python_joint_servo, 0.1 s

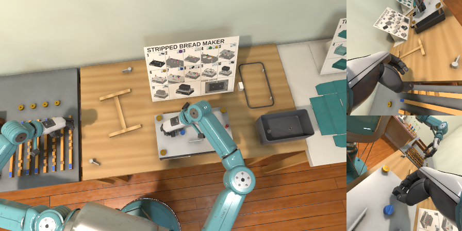R joints 103 22 -85 70 123 -78 -65, 539 -43 128, 0 0 -100, -37 93 0, 12, tips 14 32 124, 24 59 125, 6 60 125. L joints 111 100 -88 120 103 -64 -15, 419 403 143, 0 0 -100, -83 56 0, 35, tips 15 -22 124, 24 -72 125, 6 -72 125. Torso joints 213. Base. Camera 268 -124 1195, 31 8 -95, 26 -97 0
right.servo_j([1.803, 0.376, -1.487, 1.224, 2.139, -1.369, -1.135])
right.gripper.move(0.012)
right.move_thumb(0.014, 0.032, 0.124)
right.move_index(0.024, 0.059, 0.125)
right.move_middle(0.006, 0.060, 0.125)
left.servo_j([1.938, 1.738, -1.538, 2.087, 1.804, -1.115, -0.267])
left.gripper.move(0.035)
left.move_thumb(0.015, -0.022, 0.124)
left.move_index(0.024, -0.072, 0.125)
left.move_middle(0.006, -0.072, 0.125)
torso.move(0.213)
base.move(0.000, 0.000, 0.000)

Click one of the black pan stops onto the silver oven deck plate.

right.servo_j([1.798, 0.397, -1.493, 1.269, 2.118, -1.316, -1.067])
right.gripper.move(0.001)
right.move_thumb(0.018, 0.055, 0.115)
right.move_index(0.022, 0.046, 0.121)
right.move_middle(0.005, 0.050, 0.120)
left.move_thumb(0.016, -0.021, 0.124)
left.move_middle(0.007, -0.072, 0.125)
